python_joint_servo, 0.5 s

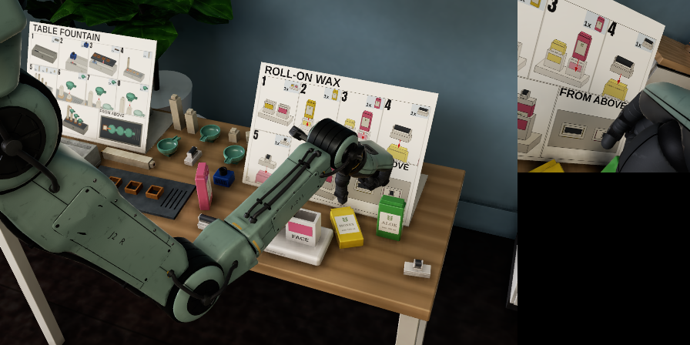R joints 18 19 87 5 -65 8, 723 -160 141, 11 14 -98, 92 -40 5, 36, tips 19 18 149, 20 94 150, 8 52 89, -13 48 79. Torso joints 759. Camera -174 -450 967, 67 39 -64, 46 -89 -6
arm.servo_j([0.320, 0.339, 1.518, 0.089, -1.139, 0.138])
arm.gripper.move(0.036)
arm.move_thumb(0.019, 0.018, 0.149)
arm.move_index(0.020, 0.094, 0.150)
arm.move_middle(0.008, 0.052, 0.089)
arm.move_ring(-0.013, 0.048, 0.079)
torso.move(0.759)

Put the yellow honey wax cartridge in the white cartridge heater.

arm.servo_j([0.210, 0.341, 1.488, -0.186, -1.141, 0.645])
arm.gripper.move(0.040)
arm.move_thumb(0.019, 0.015, 0.149)
arm.move_index(0.020, 0.097, 0.150)
arm.move_middle(0.008, 0.052, 0.090)
